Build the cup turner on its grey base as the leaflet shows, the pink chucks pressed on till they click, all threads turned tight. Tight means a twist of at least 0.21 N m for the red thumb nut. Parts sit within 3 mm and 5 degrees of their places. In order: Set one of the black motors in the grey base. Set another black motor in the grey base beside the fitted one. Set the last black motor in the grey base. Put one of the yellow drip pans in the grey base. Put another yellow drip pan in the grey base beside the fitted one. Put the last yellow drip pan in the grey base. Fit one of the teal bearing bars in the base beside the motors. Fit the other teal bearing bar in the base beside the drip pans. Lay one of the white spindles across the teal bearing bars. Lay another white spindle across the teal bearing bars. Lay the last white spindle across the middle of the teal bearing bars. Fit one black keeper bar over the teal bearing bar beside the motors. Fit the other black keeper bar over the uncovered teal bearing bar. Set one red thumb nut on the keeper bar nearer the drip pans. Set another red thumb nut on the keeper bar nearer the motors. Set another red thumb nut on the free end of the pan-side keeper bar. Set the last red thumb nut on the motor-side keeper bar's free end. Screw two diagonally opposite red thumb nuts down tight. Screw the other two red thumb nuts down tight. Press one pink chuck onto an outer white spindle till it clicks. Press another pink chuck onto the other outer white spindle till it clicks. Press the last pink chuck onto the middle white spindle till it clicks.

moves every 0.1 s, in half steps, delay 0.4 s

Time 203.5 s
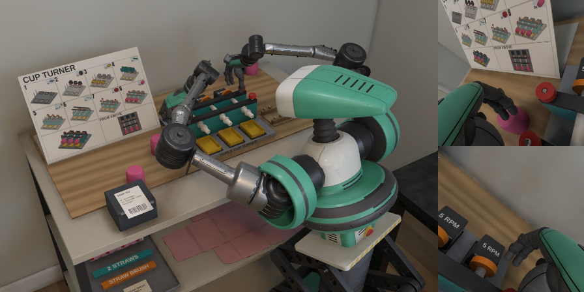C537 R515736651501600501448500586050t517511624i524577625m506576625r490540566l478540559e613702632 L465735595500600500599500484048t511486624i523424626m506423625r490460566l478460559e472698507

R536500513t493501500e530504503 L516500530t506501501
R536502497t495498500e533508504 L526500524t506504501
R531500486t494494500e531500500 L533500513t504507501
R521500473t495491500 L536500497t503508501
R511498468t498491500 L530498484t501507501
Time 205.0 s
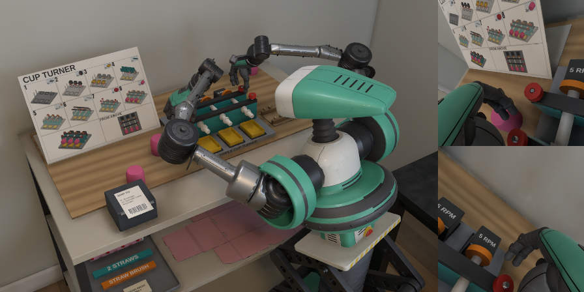C537 R521736650501600501448500586048t515513625i524577625m506576625r490540566l478540559e619702632 L471736598500600500599500484048t515487625i523424626m506423625r490460566l478460559e474696511

R509498488500410500500i500496500m500495500 Li500507500m500505500
R502498496500424500500i500496500m500495500 Li500507500m500505500
R500500500498450501500i500496500m500495500 L500500500i500507500m500505500
R500500500498476501500i500496500m500495500 Li500507500m500505500
Ri500496500m500495500 L500498500500502500500i500502499m500505500
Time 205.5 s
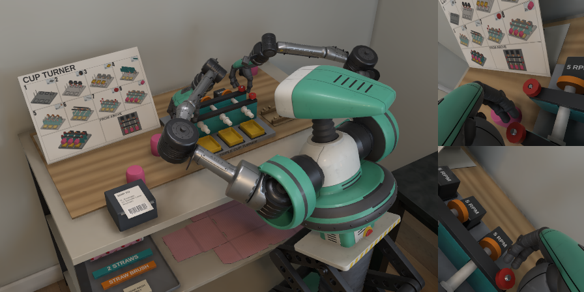C537 R522735647501600501416500554041t515514625i524571625m506570625r490540566l478540559e626706633 L474735597500600500599500484040t515486624i523432626m506429625r490460566l478460559e474696511

Ri500496500m500495500 Lm500505500
R502500499500502500500i500495500m500499499 L502500499500504500500m500505500
R502500499500506500500t500504499i500499500m500498499 L502500499500506500500t500497500m500501500
R502500499500510500500t501512499i499497499m500495498r500500499 L503500501500510500500t501489499i499505499m500503498r500500499
R502500499500526500500t501522496i499492497m499490496r500500497l501500498e496486498 L503498501500524500500t501479496i499510497m500508495r500500497l501500498
